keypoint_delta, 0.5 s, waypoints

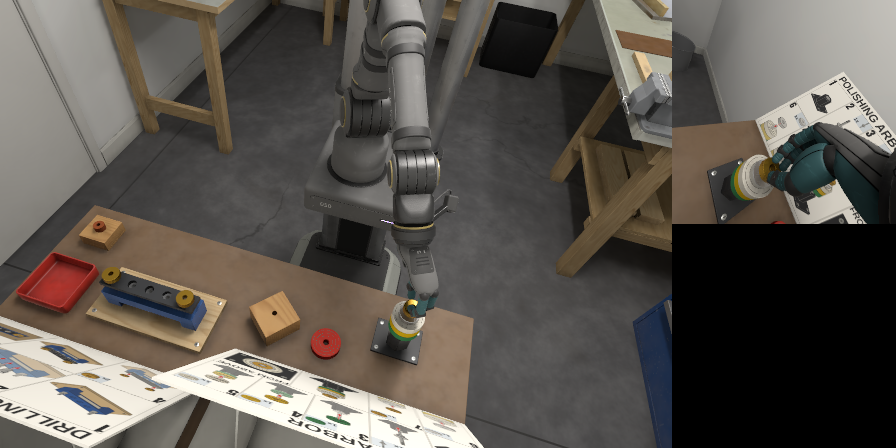R 179 588 337, 0 100 1, 19 1 -98, 9, tips 13 29 104, 20 51 105, 5 50 105. Base. Camera 740, 7 77 64, 100 -9 0

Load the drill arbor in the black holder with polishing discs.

R500499499474500481525499512t500500500i499500499m500500500
